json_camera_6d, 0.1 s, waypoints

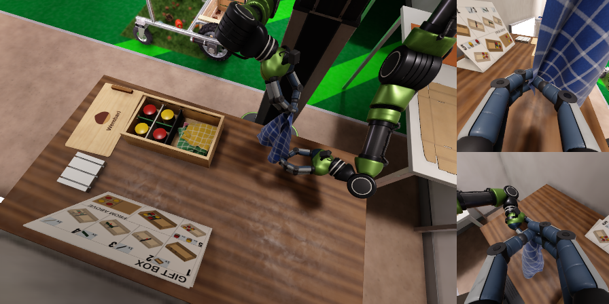R 166 -115 541, 41 87 27, -83 47 -28, 0, tips 0 -3 144, 12 1 145, -12 3 146. L 189 28 699, -97 -4 22, 13 -90 42, 0, tips 0 4 146, 12 -3 147, -12 -6 147. Base. Camera 813, 7 -41 -91
{"right": {"position": [0.166, -0.115, 0.541], "rotation": [0.372, 0.107, -0.922, -0.835, 0.473, -0.282], "gripper": 0.000, "thumb": [0.000, -0.003, 0.144], "index": [0.012, 0.001, 0.145], "middle": [-0.012, 0.003, 0.146]}, "left": {"position": [0.189, 0.028, 0.699], "rotation": [-0.183, -0.439, -0.880, 0.132, -0.898, 0.420], "gripper": 0.000, "thumb": [0.000, 0.004, 0.146], "index": [0.012, -0.003, 0.147], "middle": [-0.012, -0.006, 0.147]}, "base": [0.000, 0.000, 0.000]}

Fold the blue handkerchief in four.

{"right": {"position": [0.167, -0.118, 0.541], "rotation": [0.364, 0.109, -0.925, -0.842, 0.463, -0.277], "gripper": 0.000, "thumb": [0.000, 0.014, 0.134], "index": [0.012, -0.012, 0.138], "middle": [-0.012, -0.012, 0.138]}, "left": {"position": [0.189, 0.026, 0.699], "rotation": [-0.185, -0.438, -0.880, 0.132, -0.898, 0.419], "gripper": 0.000, "thumb": [0.000, -0.020, 0.130], "index": [0.012, 0.017, 0.136], "middle": [-0.012, 0.014, 0.136]}, "base": [-0.048, 0.000, 0.000]}
